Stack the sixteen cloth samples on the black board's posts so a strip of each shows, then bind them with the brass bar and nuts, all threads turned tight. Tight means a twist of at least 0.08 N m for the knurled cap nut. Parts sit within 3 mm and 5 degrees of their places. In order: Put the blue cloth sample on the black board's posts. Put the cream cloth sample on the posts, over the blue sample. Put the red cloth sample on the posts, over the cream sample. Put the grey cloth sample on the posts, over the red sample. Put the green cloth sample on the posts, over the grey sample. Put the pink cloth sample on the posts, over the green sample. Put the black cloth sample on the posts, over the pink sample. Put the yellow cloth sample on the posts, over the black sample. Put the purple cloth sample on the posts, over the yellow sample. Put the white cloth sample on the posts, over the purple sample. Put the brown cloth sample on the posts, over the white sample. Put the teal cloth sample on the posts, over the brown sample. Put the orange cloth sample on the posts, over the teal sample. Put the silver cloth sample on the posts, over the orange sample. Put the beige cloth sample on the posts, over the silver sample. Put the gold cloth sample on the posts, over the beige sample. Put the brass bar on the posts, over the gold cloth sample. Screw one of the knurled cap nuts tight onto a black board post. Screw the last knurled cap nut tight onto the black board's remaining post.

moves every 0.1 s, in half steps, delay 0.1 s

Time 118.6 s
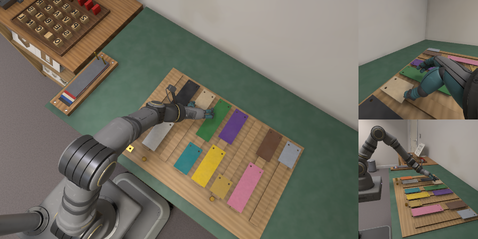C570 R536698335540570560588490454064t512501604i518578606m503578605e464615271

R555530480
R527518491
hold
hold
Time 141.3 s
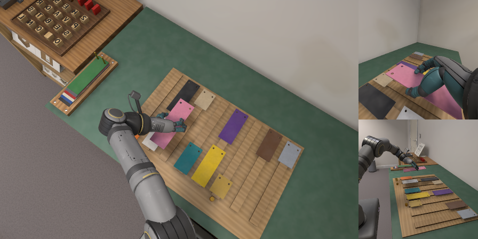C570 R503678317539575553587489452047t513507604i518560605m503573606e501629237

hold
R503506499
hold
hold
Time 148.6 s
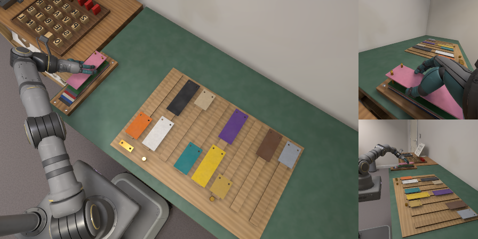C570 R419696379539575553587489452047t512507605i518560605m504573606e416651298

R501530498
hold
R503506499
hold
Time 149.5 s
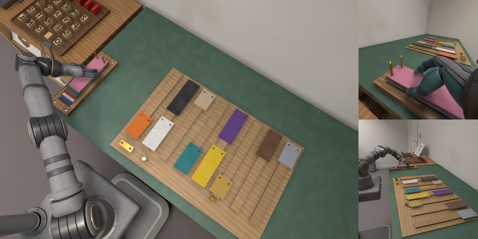C570 R419702379539575553587489452048t512507605i518560605m504573606e416653299

Rt500498500i500502500m500502500
Rt500498500i500503500m500502500
Rt500497500i500504500m500503500
Rt500494500i500512500m500506500
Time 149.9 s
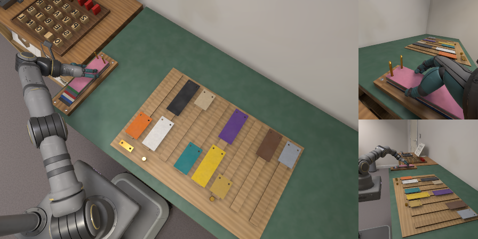C570 R419701379539575553587489452053t512504605i518563605m504576606e416653299

Rt500496500i500515500m500504500
Rt500498500m500501500
Rm500498500
R503488499
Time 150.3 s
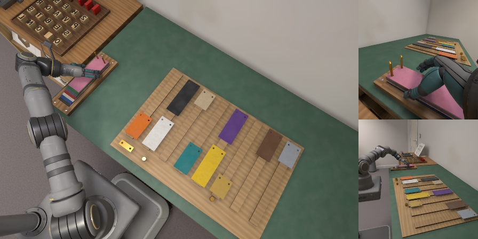C570 R419701379539575553587489452066t512501605i518577605m504579606e416653299

R506468499
R529452495
R566448485503498499500
R603460475m500500499
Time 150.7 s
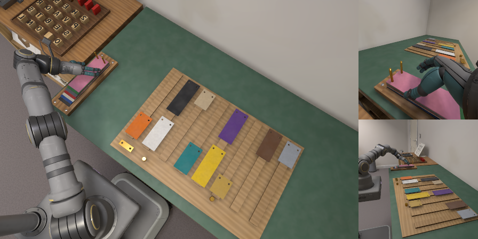C570 R423695378539575554587489452065t512501605i518578605m504578606e420646298

R623478468504498498500
R632494466
R632504466503500499500
R634506466503500499500
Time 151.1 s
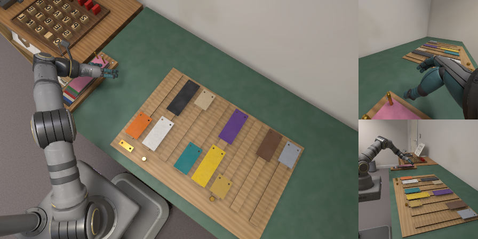C570 R442693374539573556588489453065t512501605i518578605m504578605e431633294

R633508467
R633508467501500498500
R633508467501500498500
R633508465503500499500
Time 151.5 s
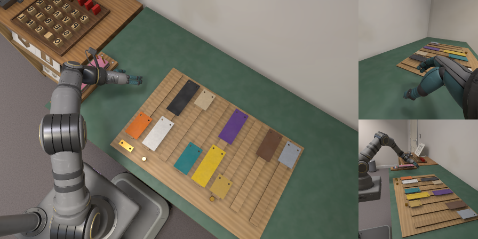C570 R465694368539572557588490453065t512501605i518578605m504578605e441625288

R633506467503500499500
R633506467504498498500
R633508467
R632510466503498499500
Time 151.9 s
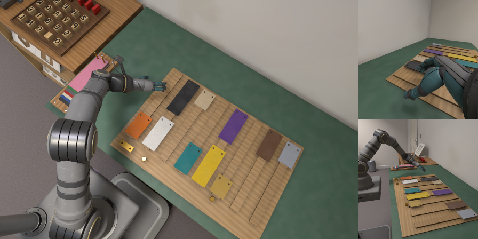C570 R488695362540571559588490453065t512501605i518578605m504578605e449620283

R631512468503500499500
R615520470503500499500
R590532476503500499500
R556530485
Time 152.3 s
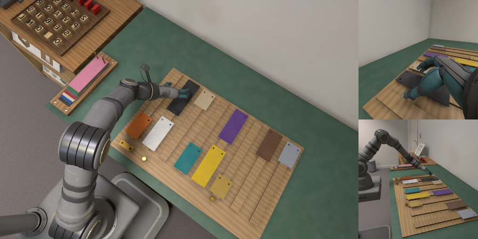C570 R510698357540570560588490454065t512501605i518578605m504578605e456620280

R528520494
hold
hold
hold
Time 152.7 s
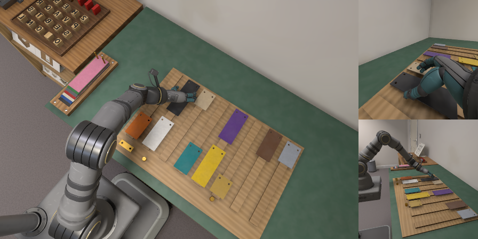C570 R515702356540569561588490454065t512501605i518578605m504578605e458622281

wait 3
R500500500
hold
hold
R500510500
R500520500501500498500
R500526500
R503524499
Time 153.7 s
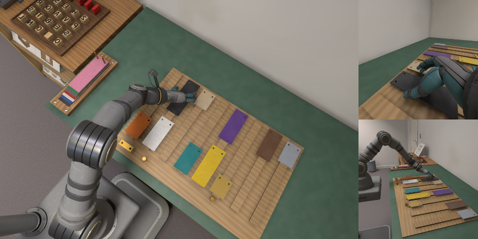C570 R515704356540569561588490454065t512501605i518578605m504578605e459623283

R503520499
R503516499
hold
hold
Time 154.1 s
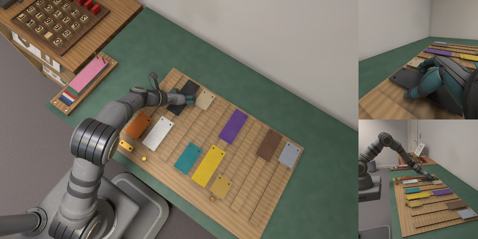C570 R515707356540568561588490454065t512501605i518578605m504578605e459625284

hold
Rt500501500i500497500m500497500
Rt500507500i500492500m500491500
Rt500511500i500488500m500488500
Rt500510500i500488500m500488500
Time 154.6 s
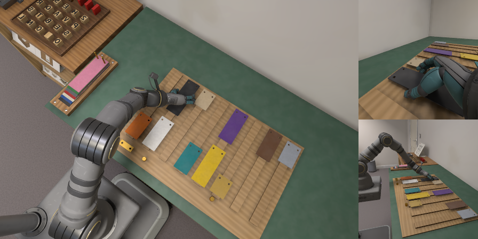C570 R515708356540568561588490454054t513505605i518571605m504572605e459625284

Rt500499500i500501500m500501500
Rt500504500i500502500m500499500
R500496500t500506500i500501500
R500478500t500508500i500497500m500496500
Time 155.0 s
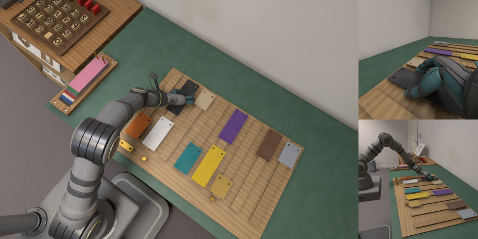C570 R515708356540568561588490454053t513505605i518569605m503572606e459625284

R501454498m500495499
R501420498499500502500t500507500i500497500m500493499
R498396499
R493378500497500501500
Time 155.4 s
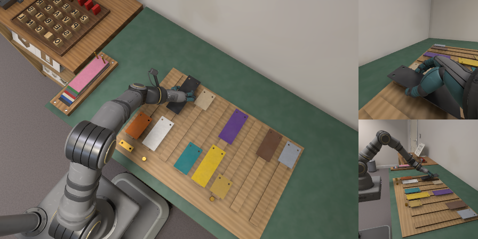C570 R515699356540569561588490454050t513507605i518566605m503572606e458621281

R484372499497500501500
R460380503497500501500
R435394507496500502500
R408420511
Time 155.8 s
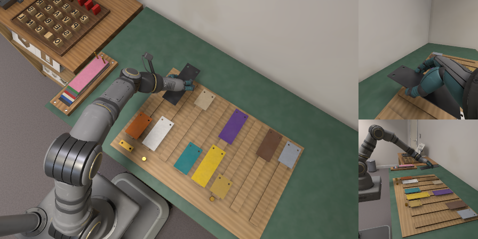C570 R511677356540570560588490454050t513507605i518565605m503572606e454613272

R391444512496502502500
R377468513
R372478512497502501500t499507500m501493499
R372484512497500501500
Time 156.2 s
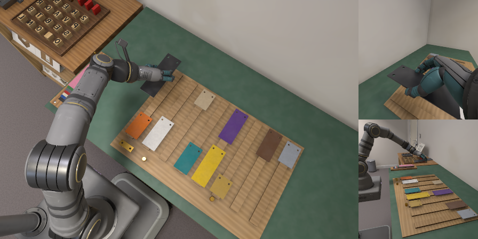C570 R491668358539571558588490453050t513507605i518565605m503572606e448610269

R372486512497500501500
R372488512496500502500
R371488514496502502500
R373496515
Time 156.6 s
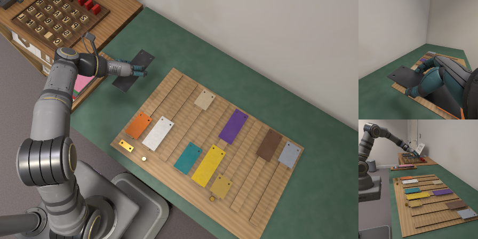C570 R468665360539573557588489454050t513506605i518565605m504572606e443611271

R372508520497502501500
R382530523497500501500
R390550528496500502500
R406574534
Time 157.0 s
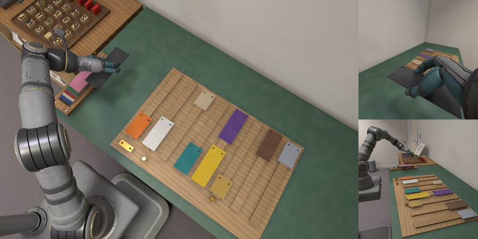C570 R446668364539574555588489453050t513506605i518565605m504572606e437616279

R422586534
R442586532497500501500
R461570525
R479544515
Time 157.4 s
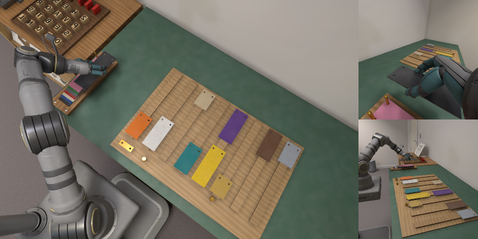C570 R432682370539575553587488453050t513506605i518565605m504572606e430627290

hold
hold
hold
R503498499
hold
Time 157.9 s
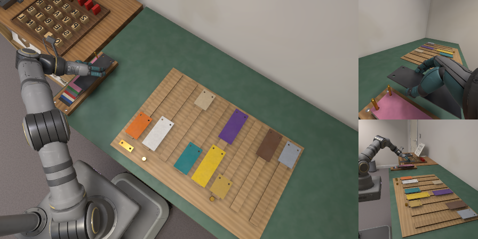C570 R430686371539575553587489453050t513506605i518565605m504572606e427632293

hold
R503498499
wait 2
R484500514
R467502527
R451504538
R450506539
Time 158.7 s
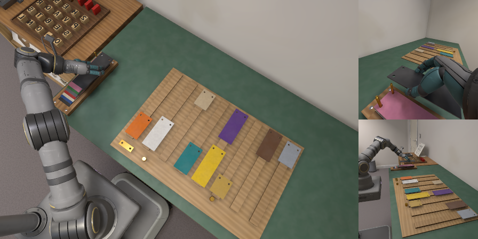C570 R428686373539575553587489453050t513506605i518565605m504572606e425635294

R459506531
R473508521
R486510510503500499500
R496512502
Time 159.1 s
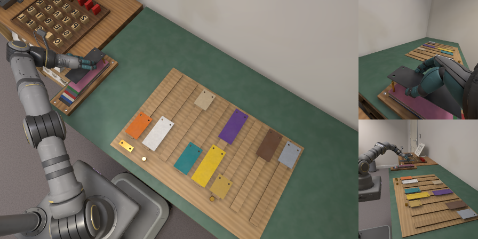C570 R420687379539576553587488453050t513506605i518565605m504572606e418647298

R500510500
hold
hold
hold
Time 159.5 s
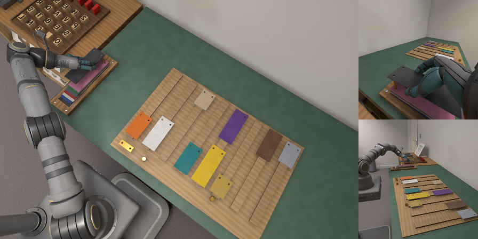C570 R419689380539575554587489452050t513506605i518565605m504572606e417649298

R503502499499502502500
R503506499
R501510498
R501512498
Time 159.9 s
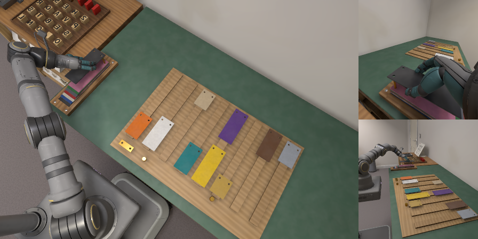C570 R420690380539575553587489452050t513506605i518565605m504572606e416650298

R503508499
R504504500
R502502501
hold
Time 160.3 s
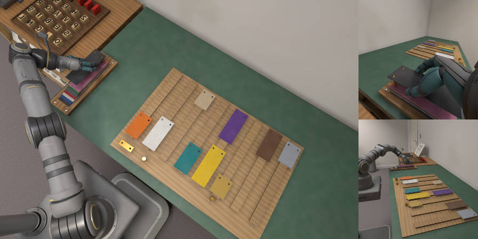C570 R420692380539575553587489452050t512506605i518565605m504572606e416651298

R499500497
R502500497
hold
R504500498
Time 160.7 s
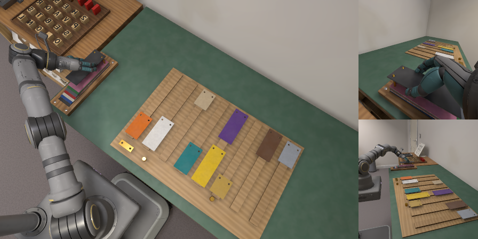C570 R419692380539575553587489452050t512506605i518565605m504572606e416651298

R503502499
hold
hold
hold
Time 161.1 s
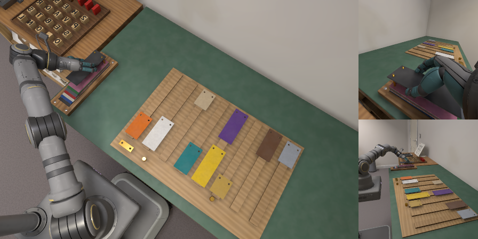C570 R420692380539575553587489452050t512506605i518565605m504572606e416651299

R503510499
R503520499498500499500
R503532499
R501536498
R501534498
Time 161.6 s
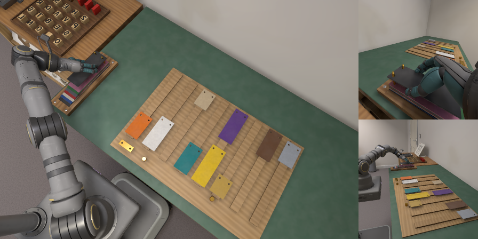C570 R420695380539576552587488452050t512506605i518565605m504572606e416653299

R501526498
R503516499
hold
hold
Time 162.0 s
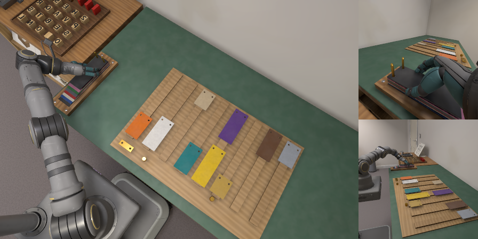C570 R420701380539576552587488452050t512506605i518565605m504572606e416655299

hold
R501498498
Rt499505500m500495499
Rt500501500m500499500
Rt500499500i500501500m500501500
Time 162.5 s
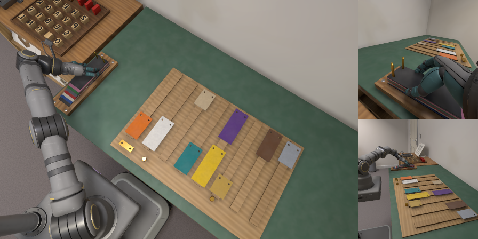C570 R420701380539576552587488452050t512506605i518565605m504572605e416655299

Rt500498500i500502500m500502500
Rt500498500i500503500m500502500
Rt500497500i500503500m500502500
Rt500496500i500508500m500504500
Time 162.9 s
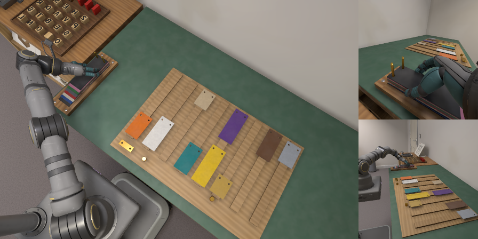C570 R420701380539576552587488452054t512504605i518567605m503575606e416655299

Rt500498500i500510500m500502500
hold
hold
R503492499
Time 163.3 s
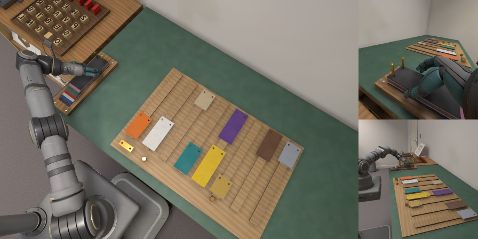C570 R420701380539576552587488452063t512502605i518576606m503577606e416655299

R504474498
R514458490
R538452469503498499500
R563460447e560378471
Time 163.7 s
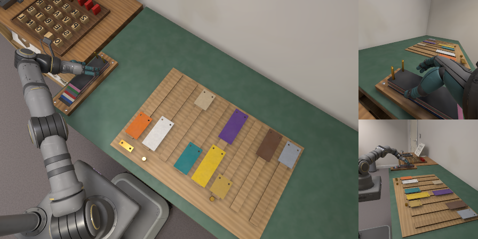C570 R420697380539576552587488452063t512502605i518577605m503577606e417652299

R585476428506498499500
R596494418
R600506414503500499500
R603512413
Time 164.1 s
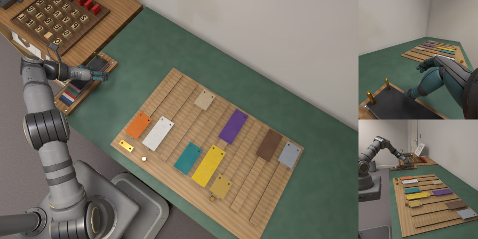C570 R432692369539573555588489453063t512502605i518577605m503577606e428631293

R602514412503500499500
R603516413
R600516414503500499500
R600516414503500499500
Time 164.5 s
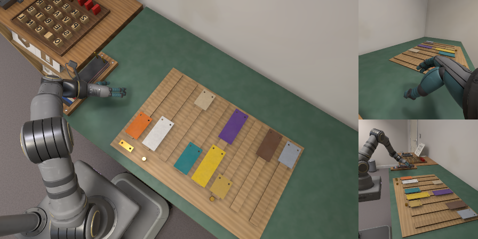C570 R450695354539572557588489454063t512502605i518577605m503577606e437618282

R600514414504500498500
R602514415
R602516415503500499500
R599516416503500499500
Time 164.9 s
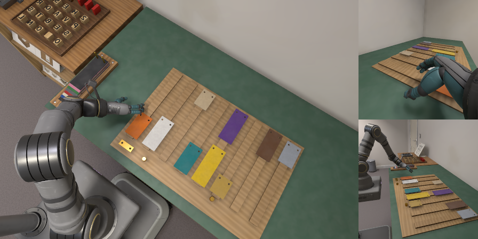C570 R467697339539570559588489454063t512502605i518577605m503577606e441611272

R587518425
R571518438501500498500
R545514462
hold
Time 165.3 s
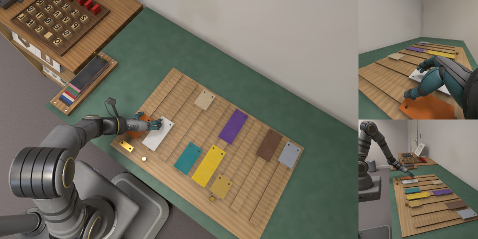C570 R483701326539569561588490454063t512502605i518577605m503577606e444607265

hold
hold
hold
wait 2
R502500501
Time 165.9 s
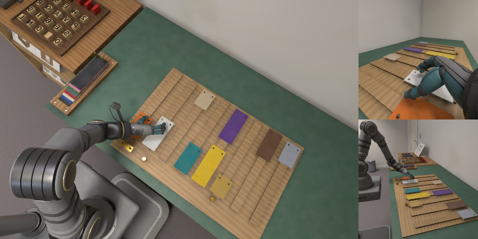C570 R485701323540569560588489454063t512502605i518577605m503577606e444607264

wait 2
B500497500
B500488500
B500475500
B500462499
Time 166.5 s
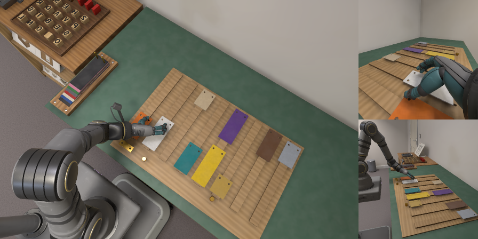C570 R487702322540569560588489454063t512502605i518577605m503577606e446607264

B500451499
B500443499
B500437499
B500434499
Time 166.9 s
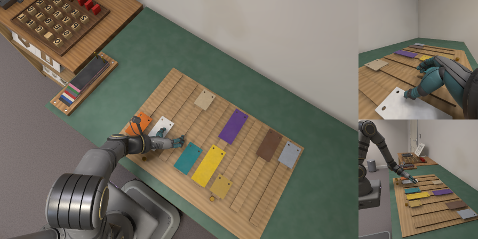C570 R508701307540569560588489454063t512502605i518577605m503577606e467607249

B500434499
B500438499
B500444500
B500453500
